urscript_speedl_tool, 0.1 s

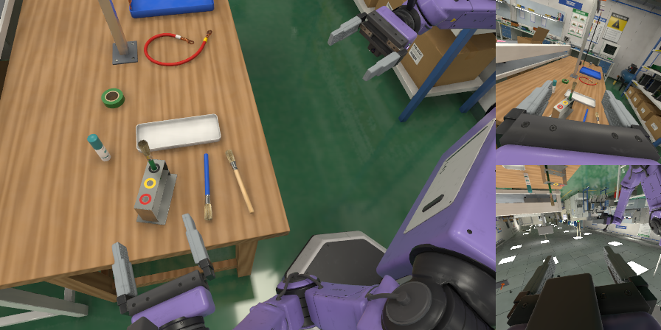R 219 428 489, -81 7 -58, 59 11 -80, 94. L -119 456 129, -38 7 92, 92 -12 38, 94. Camera 750, 3 87 49, 100 -3 0

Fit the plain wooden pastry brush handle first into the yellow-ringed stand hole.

speedl(in_tool([0.085, 0.009, 0.006, 0.00, 0.00, 0.00]), a=5) # right
rq_move(0) # right
speedl(in_tool([-0.081, -0.010, 0.006, 0.00, 0.00, 0.00]), a=5) # left
rq_move(0) # left
